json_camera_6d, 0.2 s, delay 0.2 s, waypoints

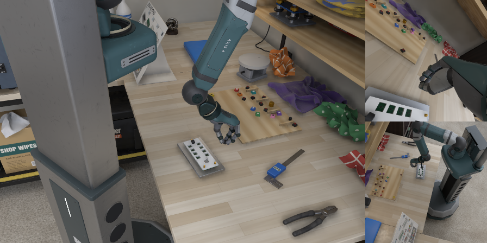R 142 62 1088, -1 80 59, 99 -9 14, 3, tips 15 39 124, 24 56 125, 6 57 125. Base. Camera 761, 2 -81 -59
{"arm": {"position": [0.142, 0.062, 1.088], "rotation": [-0.170, -0.587, 0.791, 0.985, -0.091, 0.145], "gripper": 0.003, "thumb": [0.015, 0.039, 0.124], "index": [0.024, 0.056, 0.125], "middle": [0.006, 0.057, 0.125]}, "base": [0.000, 0.000, 0.000]}

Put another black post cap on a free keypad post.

{"arm": {"position": [0.112, 0.110, 1.041], "rotation": [0.025, -0.588, 0.809, 1.000, 0.026, -0.011], "gripper": 0.000, "thumb": [0.015, 0.046, 0.122], "index": [0.023, 0.052, 0.124], "middle": [0.006, 0.054, 0.123]}, "base": [0.000, 0.000, 0.000]}
